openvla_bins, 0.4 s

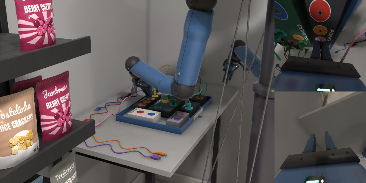R 511 -69 1997, -10 75 66, -66 45 -61, 32. L 62 10 1799, 36 62 70, -79 -20 58, 10. Base. Camera 1468, -1 -95 -33

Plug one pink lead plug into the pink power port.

128 128 128 128 128 128 86 128 135 131 127 128 129 0 128 128 128
